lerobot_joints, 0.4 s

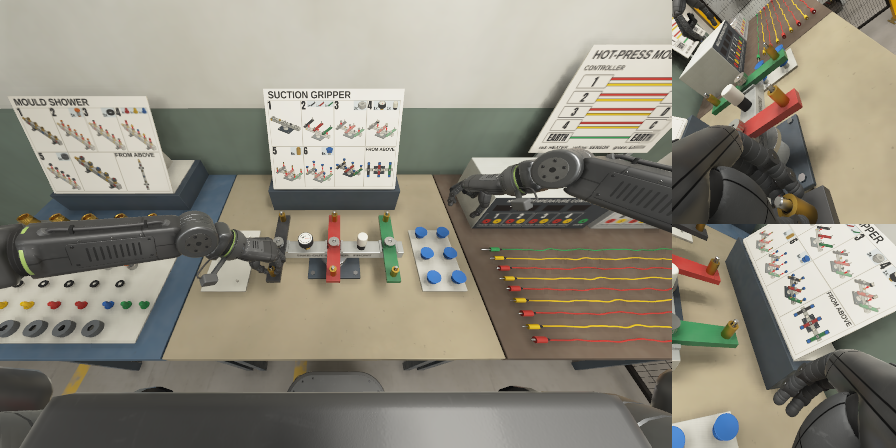R joints 110 74 -123 102 106 -40 -21, 511 -326 218, 0 1 -100, 76 64 0, 44, tips 13 11 105, 20 68 106, 5 68 105, -8 33 55, -18 32 50. L joints 90 66 -119 124 89 -31 -24, 384 162 128, 0 -1 -100, -26 97 -1, 11, tips 13 -26 104, 21 -49 105, 5 -50 105, -9 -36 47, -18 -35 43. Torso joints 801. Base. Head 0 52. Camera 128 -1 644, 61 0 -79, 0 -100 0
{"right_j1.pos": 110.2, "right_j2.pos": 74.0, "right_j3.pos": -122.7, "right_j4.pos": 102.4, "right_j5.pos": 105.6, "right_j6.pos": -40.2, "right_j7.pos": -20.8, "right_grip.pos": 55, "right_thumb_x.pos": 12.6, "right_thumb_y.pos": 11.0, "right_thumb_z.pos": 104.6, "right_index_x.pos": 20.1, "right_index_y.pos": 68.2, "right_index_z.pos": 105.7, "right_middle_x.pos": 4.9, "right_middle_y.pos": 67.7, "right_middle_z.pos": 105.5, "right_ring_x.pos": -8.0, "right_ring_y.pos": 33.5, "right_ring_z.pos": 55.3, "right_little_x.pos": -17.9, "right_little_y.pos": 32.4, "right_little_z.pos": 49.6, "left_j1.pos": 90.3, "left_j2.pos": 65.8, "left_j3.pos": -119.0, "left_j4.pos": 124.1, "left_j5.pos": 88.6, "left_j6.pos": -30.6, "left_j7.pos": -23.9, "left_grip.pos": 13, "left_thumb_x.pos": 13.1, "left_thumb_y.pos": -26.4, "left_thumb_z.pos": 104.2, "left_index_x.pos": 20.6, "left_index_y.pos": -49.3, "left_index_z.pos": 105.5, "left_middle_x.pos": 5.3, "left_middle_y.pos": -50.2, "left_middle_z.pos": 105.2, "left_ring_x.pos": -8.6, "left_ring_y.pos": -35.9, "left_ring_z.pos": 47.3, "left_little_x.pos": -18.1, "left_little_y.pos": -34.8, "left_little_z.pos": 42.8, "t1.pos": 801.2, "forward.pos": 0.0, "left.pos": 0.0, "turn_left.pos": 0.0, "pan.pos": -0.1, "tilt.pos": 52.1}

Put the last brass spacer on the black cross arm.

{"right_j1.pos": 97.6, "right_j2.pos": 63.7, "right_j3.pos": -121.1, "right_j4.pos": 92.7, "right_j5.pos": 111.0, "right_j6.pos": -30.8, "right_j7.pos": -28.1, "right_grip.pos": 61, "right_thumb_x.pos": 12.6, "right_thumb_y.pos": 8.2, "right_thumb_z.pos": 104.6, "right_index_x.pos": 20.0, "right_index_y.pos": 70.4, "right_index_z.pos": 105.8, "right_middle_x.pos": 4.9, "right_middle_y.pos": 70.0, "right_middle_z.pos": 105.5, "right_ring_x.pos": -8.1, "right_ring_y.pos": 33.6, "right_ring_z.pos": 54.6, "right_little_x.pos": -17.8, "right_little_y.pos": 32.5, "right_little_z.pos": 49.7, "left_j1.pos": 90.5, "left_j2.pos": 65.8, "left_j3.pos": -118.8, "left_j4.pos": 124.3, "left_j5.pos": 88.6, "left_j6.pos": -30.9, "left_j7.pos": -23.6, "left_grip.pos": 17, "left_thumb_x.pos": 13.0, "left_thumb_y.pos": -25.9, "left_thumb_z.pos": 104.4, "left_index_x.pos": 19.7, "left_index_y.pos": -50.8, "left_index_z.pos": 105.6, "left_middle_x.pos": 5.2, "left_middle_y.pos": -50.3, "left_middle_z.pos": 105.5, "left_ring_x.pos": -8.7, "left_ring_y.pos": -34.5, "left_ring_z.pos": 47.2, "left_little_x.pos": -17.8, "left_little_y.pos": -34.8, "left_little_z.pos": 42.6, "t1.pos": 801.2, "forward.pos": -0.1, "left.pos": 0.1, "turn_left.pos": 0.0, "pan.pos": 0.0, "tilt.pos": 52.0}
